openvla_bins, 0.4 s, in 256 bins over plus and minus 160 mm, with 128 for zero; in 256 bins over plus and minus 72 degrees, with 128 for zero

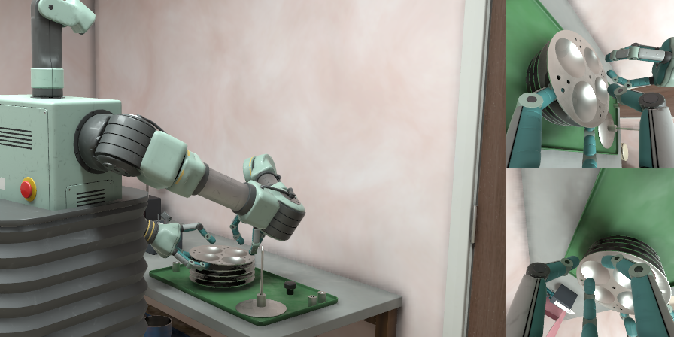R -5 203 1850, -10 83 55, -77 29 -57, 38, tips 0 -26 147, 24 15 147, -22 13 146. L -128 226 1803, 84 39 37, 41 -91 1, 61, tips 0 39 146, 33 -19 146, -33 -19 146. Base. Camera 594, 2 -99 -15

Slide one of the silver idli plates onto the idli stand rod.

128 128 128 128 128 128 66 128 128 128 127 128 127 128 128 128 128 128 128 128 128 128 102 128 120 130 128 128 128 128 128 128 128 128 128
